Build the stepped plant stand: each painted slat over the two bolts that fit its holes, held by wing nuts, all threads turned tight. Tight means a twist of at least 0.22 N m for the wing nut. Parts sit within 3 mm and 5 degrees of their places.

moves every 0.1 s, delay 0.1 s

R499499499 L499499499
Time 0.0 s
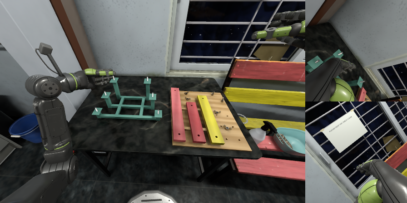C544 R570514334440518578576484563096t515488623i521606624m504606625r487607622l472604602e632558254 L455559362591511540541460418096t515512623i521394624m504394625r487393622l472396602e420611283 E498544

L499499493
L500499485
L500500475
L500499466
L500500466
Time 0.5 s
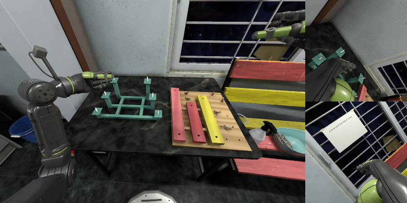C544 R570514333440518578576484563096t515488623i521606624m504606625r487607622l472604602e632558254 L455559354591511541542460418096t515512623i521394624m504394625r487393622l472396602e419612280 E498544

L500499473
L500499483
hold
hold
L499500500
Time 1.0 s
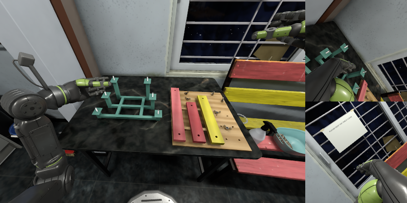C544 R570514334440518578576484563096t515488623i521606624m504606625r487607622l472604602e632558255 L456559345591511541542460418096t515512623i521394624m504394625r487393622l472396602e418615276 E498544

hold
R499498499
R499495499e500496500 L499495500e501496500
R499489500e500490500 L499489500e501490500
R499483500e500484501 L500483500e500484500
R499477500e501475497 L500478499e499479502
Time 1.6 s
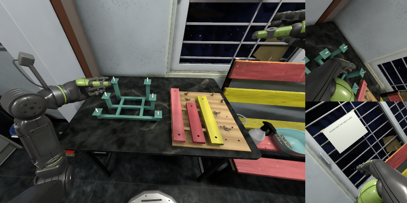C544 R570514334440518578576484563096t515488623i521606624m504606625r487607622l472604602e632557254 L455559345591511540541460418096t515512623i521394624m504394625r487393622l472396602e418614276 E498544

R498472500e502464490 L499473499e499475505
R498474499e501469494 L499474499e500476503
R499476498e500476498 L499477500e500478501
R499478500e500478499 L499479500e500479500
R499478500e500478499 L499479500e500479500
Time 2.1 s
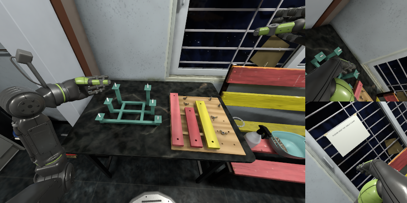C544 R570512333440518578576484563096t515488623i521606624m504606625r487607622l472604602e633552252 L456558345591511540541460418096t515512623i521394624m504394625r487393622l472396602e418613277 E498544

R498478499e500480501 L499479499e500479499
R498479499e500481502 L499479499e500480499
R499479499e500482502 L499479499e500480499
R499479499e500481501 L499480499e500480499
R499478499e500478499 L499479499e500480500
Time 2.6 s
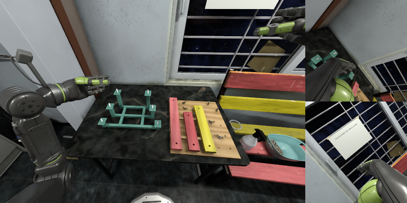C544 R570512334440518578576484563096t515488623i521606624m504606625r487607622l472604602e632553252 L456558345591511540541460418096t515512623i521394624m504394625r487393622l472396602e418613277 E498544

R499479499e500479500 L499479499e500480500
R499480499e500484502 L499480499e501481498
R498484499e498493509 L499484499e502483494
R498490499e498498508 L499491499e502490494
Re499500504
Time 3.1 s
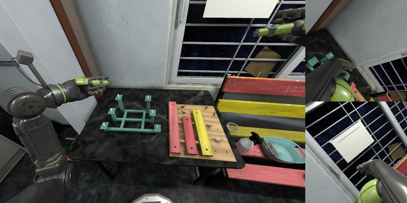C544 R570514334440518578576484563096t515488623i521606624m504606625r487607622l472604602e632557254 L456559345591511540541460418096t515512623i521394624m504394625r487393622l472396602e418615275 E498544

hold
hold
hold
hold
B501500503
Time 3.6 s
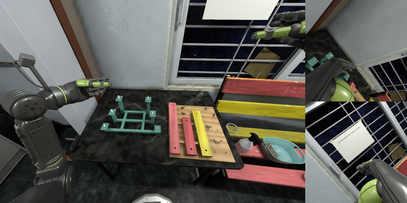C544 R569514334440518578576484563096t515488623i521606624m504606625r487607622l472604602e632558255 L456560345591511540541460418096t515512623i521394624m504394625r487393622l472396602e418616275 E498544

B504501514
R499499499 B509503530
B513505545
B516506557
B519507566
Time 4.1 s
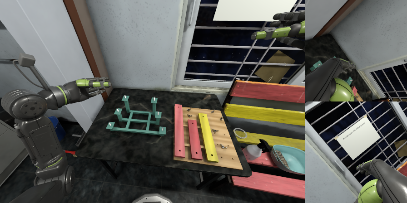C544 R569514334440518578576484563096t515488623i521606624m504606625r487607622l472604602e630558259 L455559345591511541541460418096t515512623i521394624m504394625r487393622l472396602e416616275 E498544

B520507570
B520507569
B518506564
B515505555
B512504542
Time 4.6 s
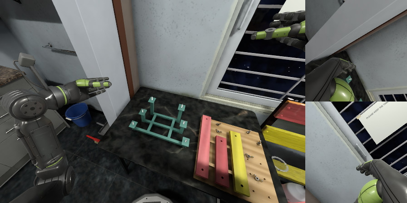C544 R570514333440518578576484563096t515488623i521606624m504606625r487607622l472604602e631558257 L456560344591511540541460418096t515512623i521394624m504394625r487393622l472396602e417615273 E498544

B508503526
hold
hold
hold
R501499498
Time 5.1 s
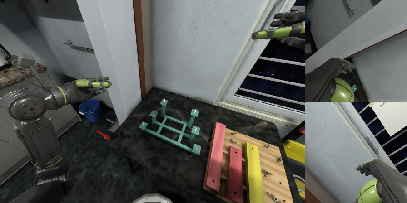C544 R570514333440518578576484563096t515488623i521606624m504606625r487607622l472604602e632558254 L456560344591511540541460418096t515512623i521394624m504394625r487393622l472396602e418615275 E498544

hold
hold
hold
hold
hold
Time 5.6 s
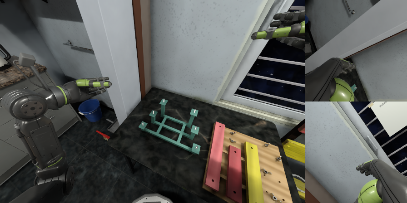C544 R570514334440518578576484563096t515488623i521606624m504606625r487607622l472604602e632558255 L456560345591511540541460418096t515512623i521394624m504394625r487393622l472396602e418615275 E498544

E498502
E490515
E480530
E476537
E481528
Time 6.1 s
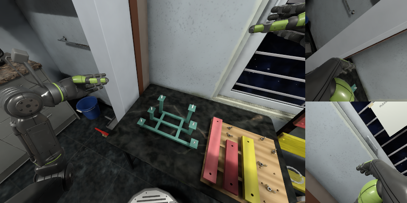C547 R566513336437518576574484565096t515488623i521606624m504606625r487607622l472604602e631558260 L452559344589511543544460420096t515512623i521394624m504394625r487393622l472396602e417615273 E496546

hold
hold
hold
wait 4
Rr500498500
Ri501500500m501500500r500475500l501490505
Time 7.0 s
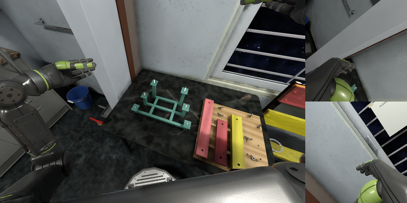C552 R559511342432518571569484570096t515488623i521606624m504606625r487606622l472604602e629556270 L445557342586511549549460423096t515512623i521394624m504394625r487393622l472396602e414613269 E492552

Ri502500500m502500500r501445484l504460505
Rr502440459l507438484
Ri502500500r502461446l506447457
Rr502486464l503474456
Rr501498487l500497472
